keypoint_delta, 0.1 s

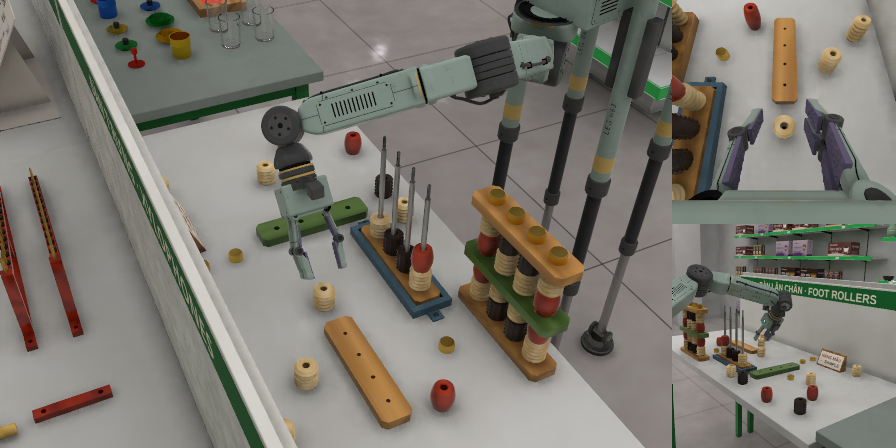R -20 921 988, 28 77 -58, -91 0 -42, 53. Base. Camera 1021, 0 64 77, 100 0 0

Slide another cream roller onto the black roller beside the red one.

R500515499498502502498502502 B500500500
